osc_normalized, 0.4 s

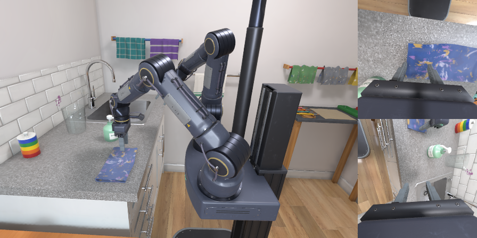R 311 -331 1114, 58 1 -82, 82 1 58, 45. L 469 -103 957, 0 1 -100, 0 100 1, 54. Base. Camera 220 729 1451, -1 -92 -39, -100 0 3

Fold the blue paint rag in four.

[0.000, 0.000, 0.000, 0.000, 0.000, 0.000, 0.18, 0.002, -0.005, -0.084, -0.003, 0.006, 0.005, 0.01, 0.000, 0.000, 0.000]
